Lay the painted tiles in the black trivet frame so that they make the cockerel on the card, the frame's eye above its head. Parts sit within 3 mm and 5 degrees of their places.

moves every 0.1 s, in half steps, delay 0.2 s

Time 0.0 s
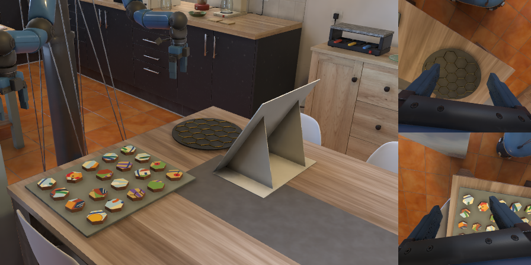C526 R349642573500600500540500592094e352592652 L479647699500600500540500592094e428591761

hold
L513500518500496500500
L535498547499492498500
L559496594497484497500
L584494644496476495500
L584494678495472494500
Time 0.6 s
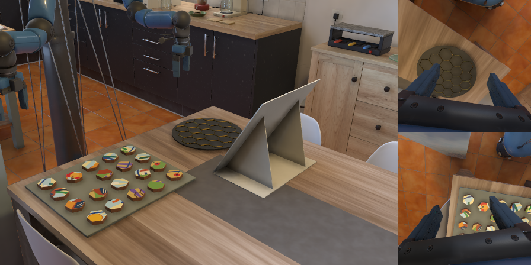C526 R349642573500600500540500592094e352592652 L484647706501600499536500593094e429592764

L570490693496470493500
L550486697499468493500
L529484697499468493500
L505480693501468492500
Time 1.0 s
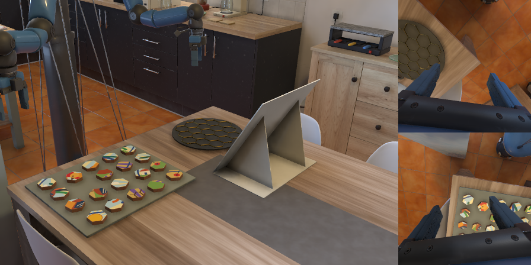C526 R349642573500600500540500592094e352592652 L501645746506600496515503599094e428598782

L484478690502468490500
L464476683503468492500
L447474675503468492500
L429470660505468493500
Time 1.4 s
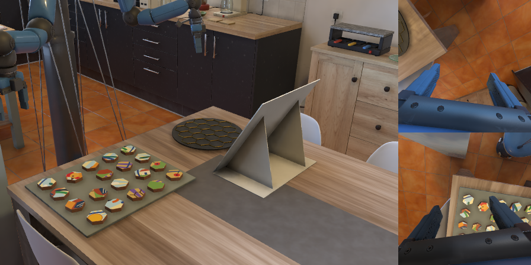C526 R349642573500600500540500592094e352592652 L501640788513599498491504600094e418603797

L415468649506468495500
L405466632508470494500
L399464610508472494500
L414470581507476496500
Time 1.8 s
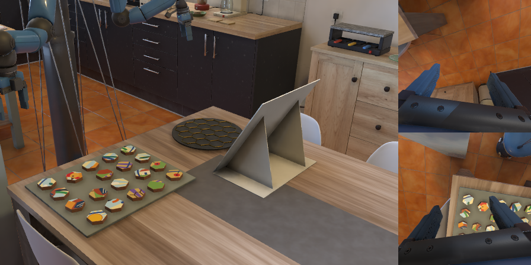C526 R349642573500600500540500592094e352592652 L484634822518598503467503595094e404606802

L438480550506482500500
L467490526503490500500
L489496509
hold
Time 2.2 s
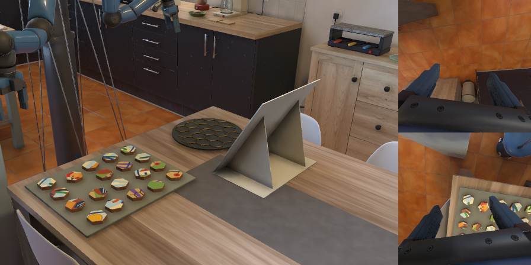C526 R348642573500600500540500592094e352592652 L468628837520597510453501588094e393606798

L501500502501500502500
hold
B501500499
B505499497
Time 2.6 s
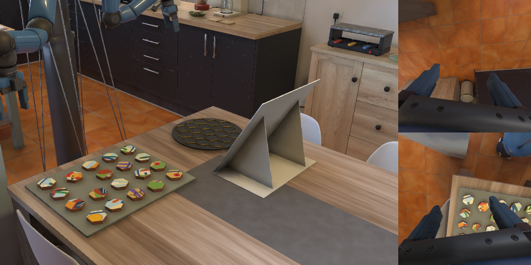C526 R349642573500600500540500592094e352592652 L467628838520597510452500588094e393606798

B511498495
L503500497 B517497492
B522497490
B527496488
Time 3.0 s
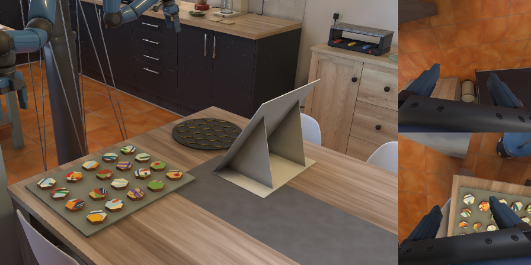C526 R349642572500600500541500591094e353592651 L470628836520597510454501589094e395606796

B531495486
B534494484
B536494482
B538493481
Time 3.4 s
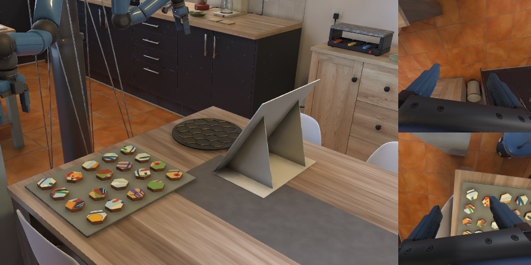C526 R352642565500600500545500589094e358592645 L484628824520597509457500590094e406606788

B539493481
B540493481
B540493481
B539493482
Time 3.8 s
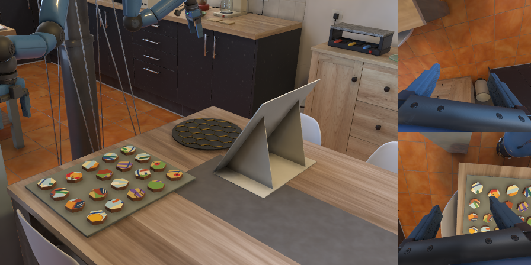C526 R355642556500600500550500587094e366592635 L502628807521597508462500593094e422606776

B536494483
B533495484
B530495485
B527495487
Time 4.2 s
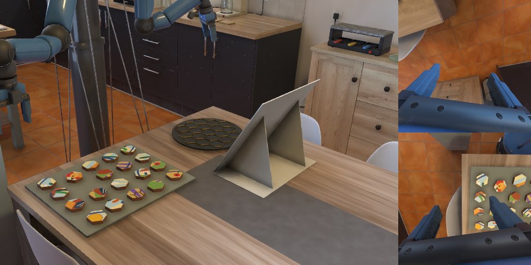C526 R359642546500600500554500584094e373592625 L519628789521598507467500595094e437606763

B522496490
B517498492
B512498494
B506499497
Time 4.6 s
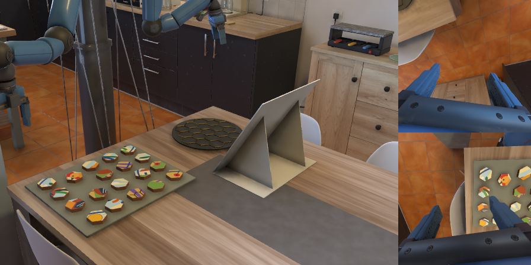C526 R360642540500600500557500582094e378592618 L529628777521597507471500596094e447606753

hold
hold
hold
hold
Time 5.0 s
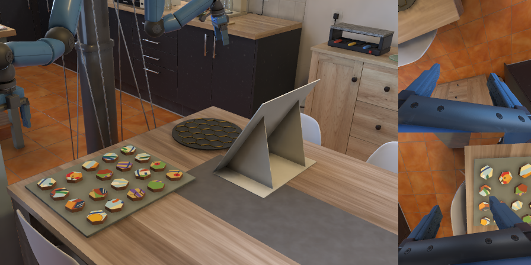C526 R360642539500600500558500581094e379592616 L531628774521597506472500596094e450606750

hold
hold
hold
R499498502
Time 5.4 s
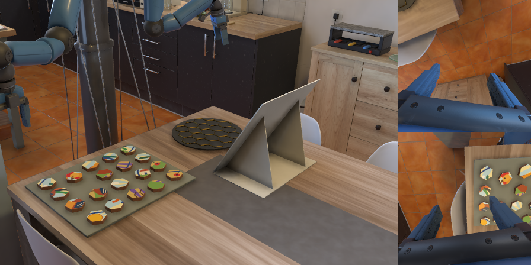C526 R360642539500600500558500581094e379592616 L531628774521597506472500596094e450606750

hold
hold
R518500493500492500472
R541502486500484500500
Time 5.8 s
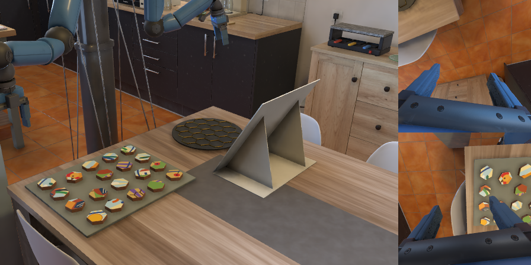C526 R360642539500600500558500581094e379592616 L531628774521597506472500596094e450606750

R563502478500474500500
R582504472500466500500
R596504468500462500500
R602502465500458500500
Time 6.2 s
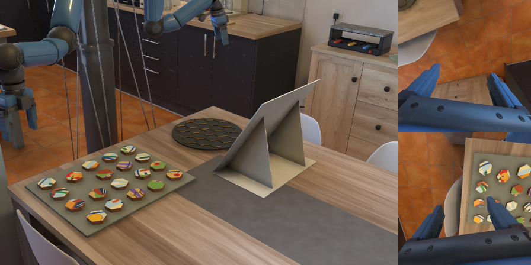C526 R370642536500600500545500589077e382591615 L531628774521597506472500596094e450606750

R602502465498456499500
R602504465498458499500
R604504464500458500500
R604502464500458500500
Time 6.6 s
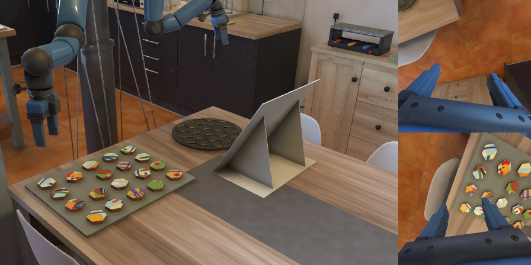C526 R393643528500600500515500599066e391587609 L531628774521597506472500596094e450606750

R597502466498460499500
R588502471498464499500
R567502478498472499500
R544500486500482500500
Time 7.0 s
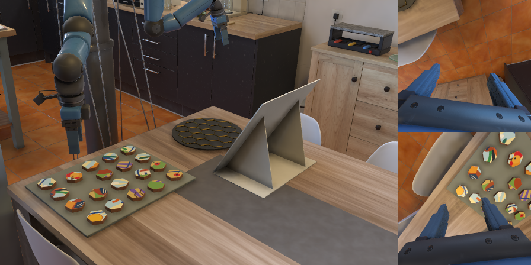C526 R415644520500600500483500599066e401579600 L531628774521597506472500596094e450606750

R519500495500492500500
R504498498
hold
hold
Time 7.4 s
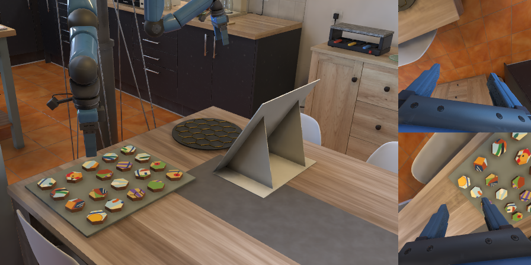C526 R423645518499600500472500596066e406572595 L531628774521597506472500596094e450606750

hold
R500506500 L500506500
R500516500e497516500 L500516500e500516500
R498524499e499532502 L500526500e502530501
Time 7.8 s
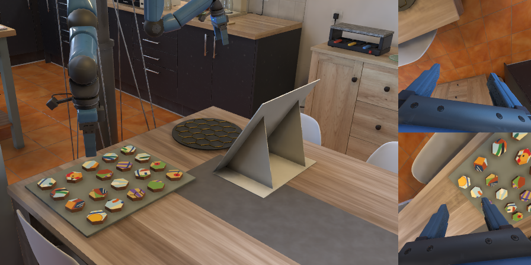C526 R423645518500600500472500596066e406572595 L531628774522597506472500596094e450606750

R499534502e499542502 L500534500e502540501
R500542500e498540499 L500542500e500540500
R500554500e500538497 L500552500e496542499
R500550500e500538497 L500550500e496542499
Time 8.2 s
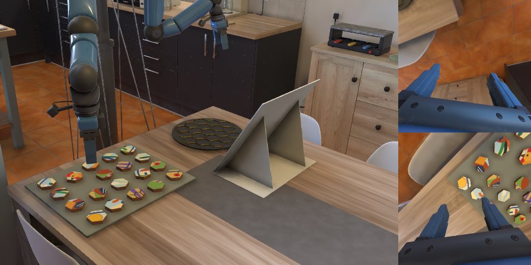C526 R423651518500600500472500596066e406578595 L531635774521597506472500596094e449611750

R500542500e500542500 L500542500e498540499
R500538500e499542502 L499538502e500540500
R500540500e500540500 L499540502e500540500
R500542500e498540499 L500542500e500540500
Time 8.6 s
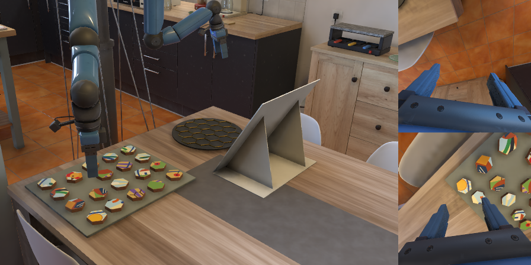C526 R423662518500600500472500596066e406587595 L531645774521597506472500596094e449620750

R500538500e499542502 L500540500e502540501
R500538500e499542502 L500538500e500540500
R500538500e499542502 L500536500e502540501
R500538500e500542500 L500538500e500540500
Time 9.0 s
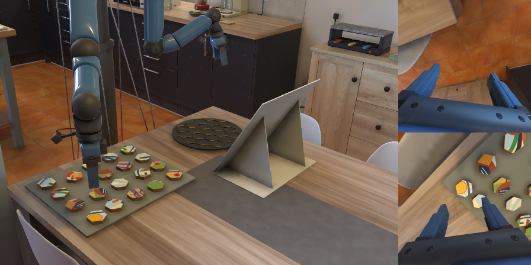C526 R423671518500600500472500596066e406596595 L531654774521597506472500596094e449629750

R500540500e500542500 L500540500e500540500
R499542502e498540499 L500544500e498540499
R500540500e498540499 L500542500e500540500
R500540500e500542500 L500540500e500540500
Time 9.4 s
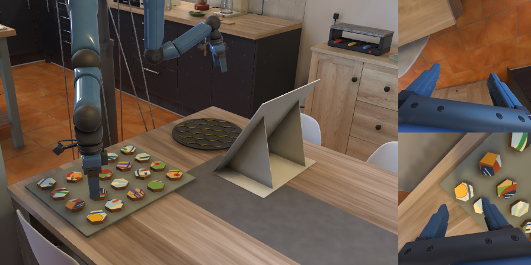C526 R423680518500600500472500596066e406605595 L531663774522597506472500596094e449638750

R500538500e499542502 L500536500e502542501
R500538500e499542502 L499538502e500542500
R500538500e499542502 L499540502e500542500
R500534500e499544502 L500534500e504542501
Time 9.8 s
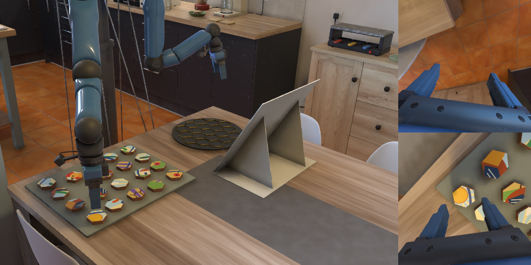C526 R423689518500600500472500596066e406614595 L531672774522597506472500596094e449647750

R500524500e498540503 L500524500e506536502
R500514500e499522502 L500514500e504520501
hold
R499500502
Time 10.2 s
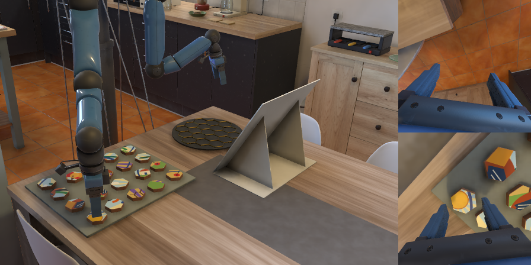C526 R423695518500600500472500596066e406623595 L531679774521597506472500596094e450656750

hold
hold
L500500500
R501506498
R504514498501504498500
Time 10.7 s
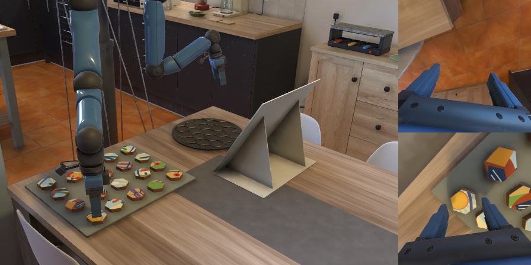C526 R423696518500600500472500596066e406624595 L531679774521597506472500596094e450657750

R504522498501508498500
R501526498
R500526500
R500518500
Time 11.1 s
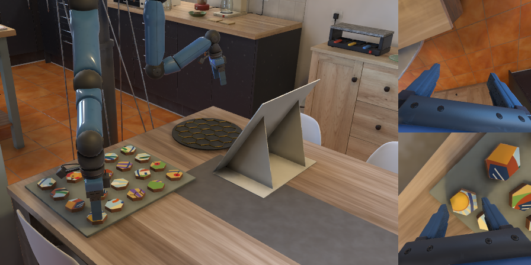C526 R423699518500600501475499597066e407621593 L531679774521597506472500596094e450657750

R500510500498500499480
R500506500
hold
hold
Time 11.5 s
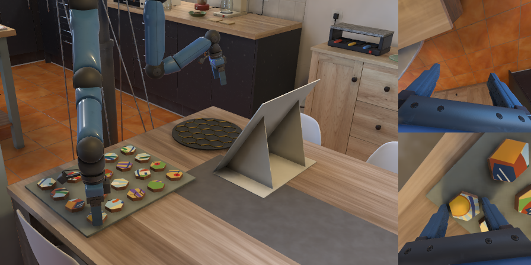C526 R423703517501600500476500597066e407619592 L531679774521597506472500596094e450657750

hold
hold
hold
hold
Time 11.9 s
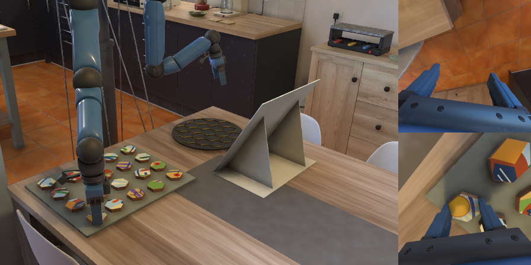C526 R423703517501600500476500597053e407619592 L531679774521597506472500596094e450657750

R502478501500502500490
R505458506
R520458526500510500500
R538468549502518501500
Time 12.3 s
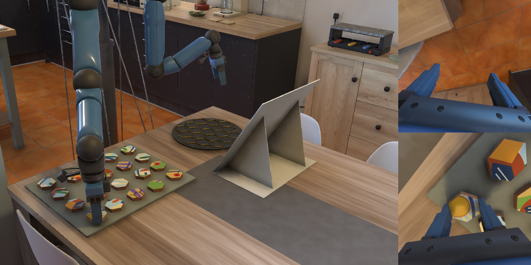C526 R424700518501600500477500597053e407621593 L531679774521597506472500596094e450657750

R555478573502528501500
R569484588500534500500
R577490597500538500500
R579492601503540500500
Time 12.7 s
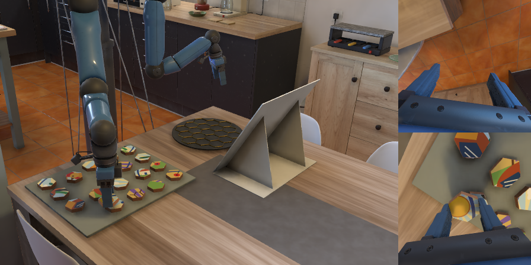C526 R433694530500600500493500600053e409633604 L531679774521597506472500596094e450657750

R579496601503540500500
R580500599501538498500
R580500599501538498500
R579500601501540498500
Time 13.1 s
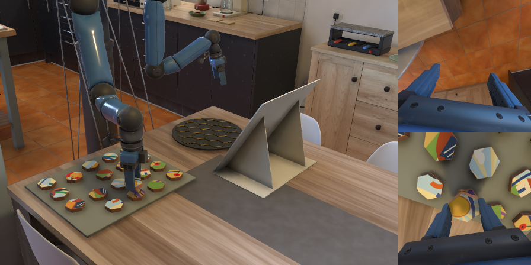C526 R450692551500600500522500598053e413643620 L531679774521597506472500596094e450657750

R579500601502540501500
R579500601502540501500
R580498599501540498500
R577500600501538498500
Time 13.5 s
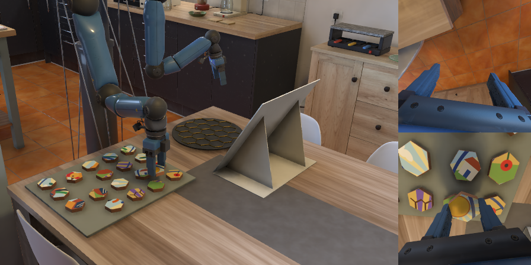C526 R467692573500600500550501587053e416648632 L531679774521597506472500596094e450657750

R577500600501538498500
R579500601501540498500
R580498599501540498500
R580498599501538498500
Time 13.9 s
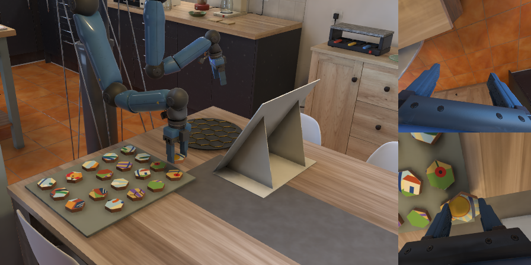C526 R484692595500600500573500568053e420649641 L531679774521597506472500596094e450657750

R579500601501538498500
R577498600501540498500
R578498598501540498500
R580498599501538498500
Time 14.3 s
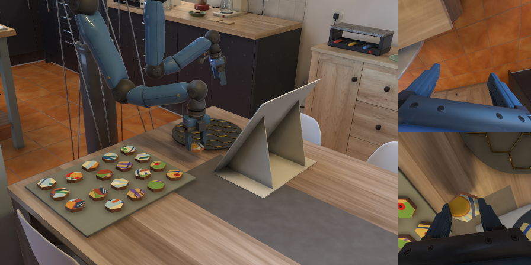C526 R501692617500600500590500543053e427648647 L531679774521597506472500596094e450657750

R579500601503538500500
R580500599501538498500
R578500598500538500500
R578502598501538498500
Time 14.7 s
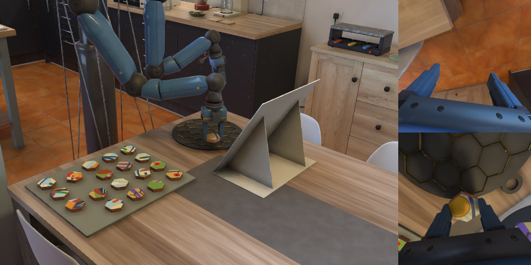C526 R518692639500600500599500515053e439643653 L531679774521597506472500596094e450657750

R574506594501538498500
R565508586501534498500
R550512563501524498500
R534514541501516498500
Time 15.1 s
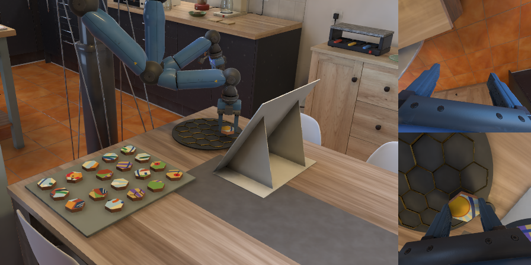C526 R534694660499600500599501486053e453633661 L531679774521597506472500596094e450657750

R517508518
R505500504
hold
hold
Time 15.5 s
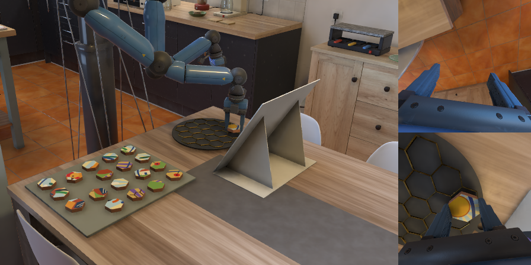C526 R541696667500600500597500476053e462624665 L531679774521597506472500596094e450657750

R501518498
R503536500
R501530498
R501516498498500499513
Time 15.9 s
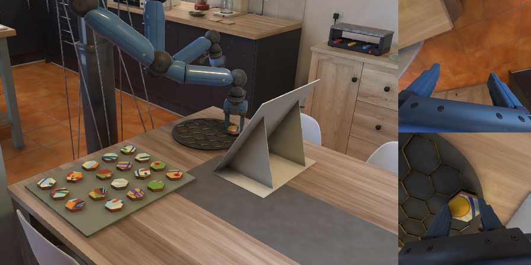C526 R540699667500600500597500476053e462624665 L531679774521597506472500596094e450657750

R500508500
hold
hold
hold
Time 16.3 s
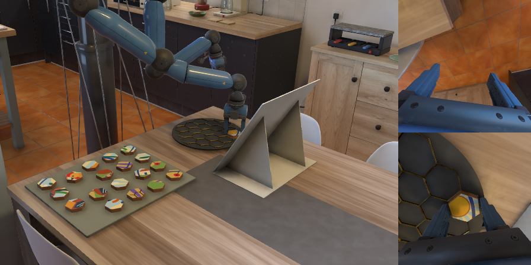C526 R541702667500600500597500476066e464621666 L531679774521597506472500596094e450657750

hold
R498478499
R493458492500502500500
R475458476500506500500
R455468457500512500500
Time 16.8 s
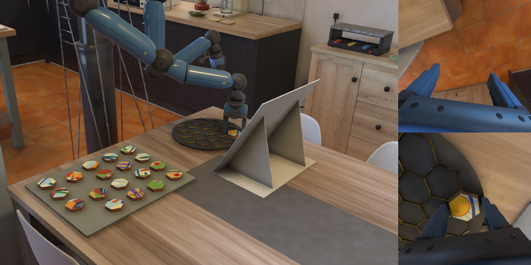C526 R541701667500600500597500476066e463622666 L531679774521597506472500596094e450657750

R435480437502518501500
R420488423502522501500
R412496415500524500500
R409500412499524502500
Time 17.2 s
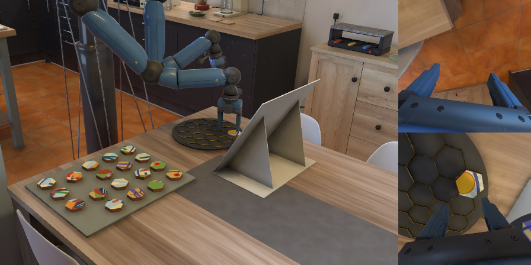C526 R532693658501600500595499468066e452634661 L531679774521597506472500596094e450657750

R407500411499524502500
R407500411499526502500
R409502412500526503500
R409502412502526501500
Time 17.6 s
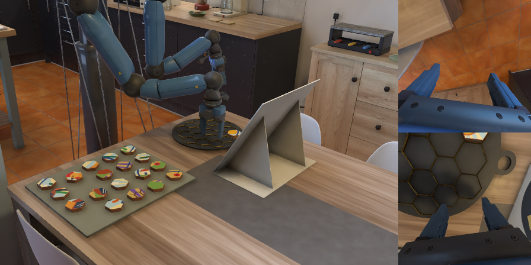C526 R512692640501600500588499452066e434646655 L531679774521597506472500596094e450657750

R407502411500524500500
R407502411499524502500
R409500412499524502500
R409500412499526502500
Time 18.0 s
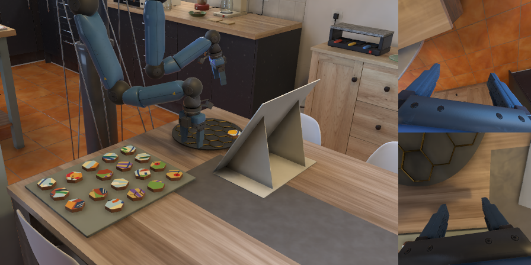C526 R492693620501600501577499436066e420652651 L531679774521597506472500596094e450657750

R407502411499526502500
R408502409499526502500
R410500411499524502500
R409500412499524502500
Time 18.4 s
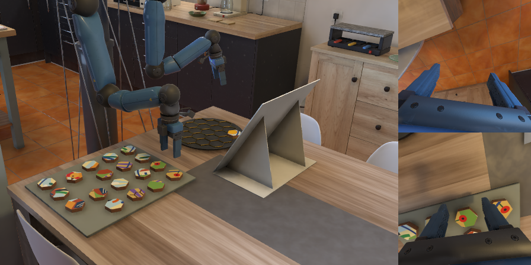C526 R473693601501600501563500423066e411654649 L531679774521597506472500596094e450657750

R407502411499524502500
R407504411499526502500
R413508416499524502500
R422512425499520502500
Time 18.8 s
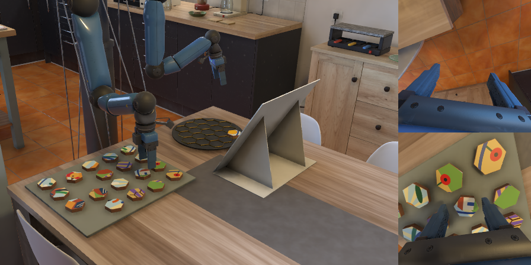C526 R453693582501600500548500412066e406654644 L531679774521597506472500596094e450657750

R441514442499516502500
R462514461499512502500
R480510480
hold
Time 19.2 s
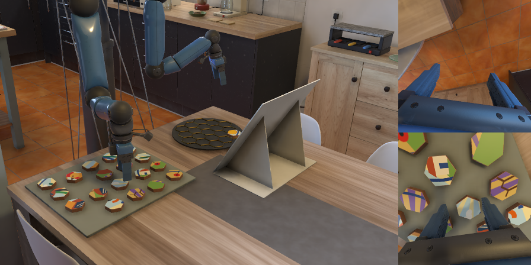C526 R436695566501600501534500406066e403652637 L531679774521597506472500596094e450657750

hold
hold
R497508500
R495516504500502500500
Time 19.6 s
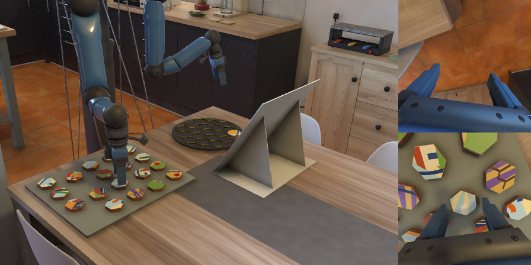C526 R434697564500600500532500405066e403652636 L531679774521597506472500596094e450657750

R495522504
R499524502
R500520500
R500512500500500500480
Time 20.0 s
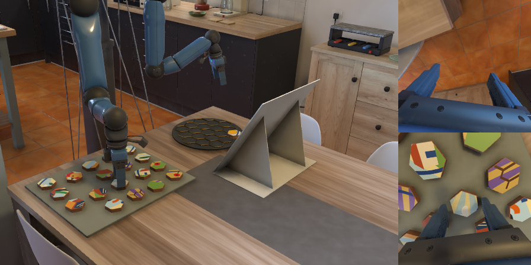C526 R433700564500600500531500405066e403652637 L531679774521597506472500596094e450657750

R499506502
R500502500
R500500500
R500500500
